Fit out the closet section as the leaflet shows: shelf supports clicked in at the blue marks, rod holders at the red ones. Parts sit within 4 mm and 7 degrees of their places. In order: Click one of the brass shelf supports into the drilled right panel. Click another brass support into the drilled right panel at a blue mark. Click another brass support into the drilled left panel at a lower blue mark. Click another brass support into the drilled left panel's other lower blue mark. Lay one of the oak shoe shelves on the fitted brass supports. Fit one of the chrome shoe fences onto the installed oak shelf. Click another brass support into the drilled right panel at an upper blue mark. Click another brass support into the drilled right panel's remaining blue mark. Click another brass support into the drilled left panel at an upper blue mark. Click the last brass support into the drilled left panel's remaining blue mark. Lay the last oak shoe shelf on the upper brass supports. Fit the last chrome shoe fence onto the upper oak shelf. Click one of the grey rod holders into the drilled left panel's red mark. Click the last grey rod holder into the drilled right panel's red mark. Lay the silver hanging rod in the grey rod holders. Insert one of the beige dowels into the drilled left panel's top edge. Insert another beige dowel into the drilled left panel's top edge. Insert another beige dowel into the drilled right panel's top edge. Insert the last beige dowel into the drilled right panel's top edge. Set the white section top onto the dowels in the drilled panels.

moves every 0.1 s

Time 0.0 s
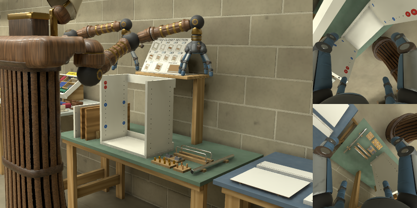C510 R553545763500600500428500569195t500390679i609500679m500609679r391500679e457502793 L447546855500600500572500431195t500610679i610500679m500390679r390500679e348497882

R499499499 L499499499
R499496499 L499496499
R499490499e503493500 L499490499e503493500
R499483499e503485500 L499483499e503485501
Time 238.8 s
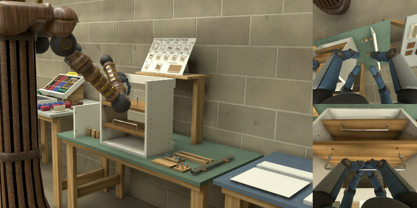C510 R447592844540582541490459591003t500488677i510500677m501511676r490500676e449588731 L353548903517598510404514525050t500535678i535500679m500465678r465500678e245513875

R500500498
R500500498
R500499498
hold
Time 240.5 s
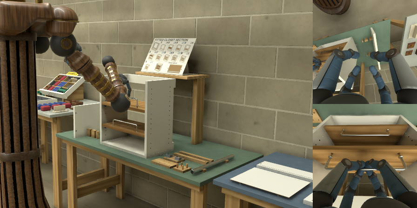C510 R447597844536587535492466594003t500488677i510500677m501511676r490500676e448587733 L353548902517598510404514525050t500535678i535500679m500465678r465500678e245513875

R500504498
R500504498
R499504499
R499503499
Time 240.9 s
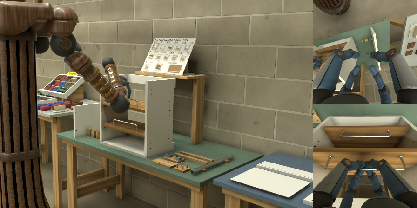C510 R447600844536587535492466594003t500488677i510500677m501511676r490500676e447588732 L353548902517598510404514525050t500535678i535500679m500465678r465500678e245513875

R499502498
hold
hold
hold
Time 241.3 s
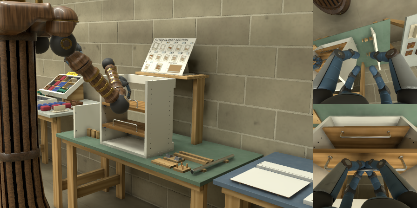C510 R447600844536587535492466594003t500488677i510500676m501511676r490500676e447589731 L353548902517598510404514525050t500535678i535500679m500465678r465500678e245513875

Rt500501500i499500499m499498500r502500499
Rt500498502i503500502m499503502r497500502
Rt500492501i509500502m499509502r491500502
Rt500488500i514500501m500514501r486500501
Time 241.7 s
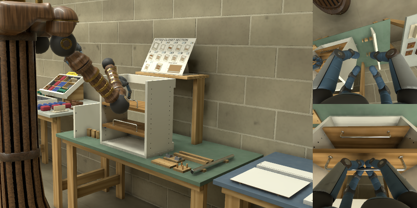C510 R447600844536587535492466594014t500483678i516500678m500517678r484500678e447589731 L353548902517598510404514525050t500535678i535500679m500465678r465500678e245513875

Rt500484500i517500501m500518501r482500501
Rt500483501i519500501m500519501r481500501
Rt500488501m500513501
hold
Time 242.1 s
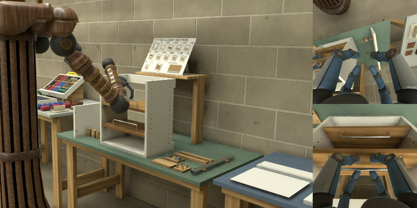C510 R447600844536587535492466594052t500464679i535500679m500536679r465500679e447589731 L353548902517598510404514525050t500535678i535500679m500465678r465500678e245513875

hold
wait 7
R499498498
hold
R499497498
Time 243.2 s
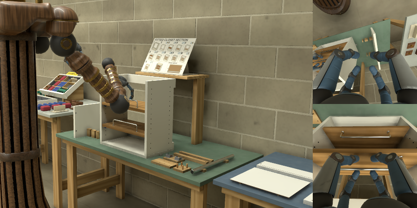C510 R446600844536587535492466594055t500463679i537500679m500537679r463500679e447589732 L353548902517598510404514525050t500535678i535500679m500465678r465500678e245513875

R498494496
R495488494
R492481491
R495478481503500500500e505499495
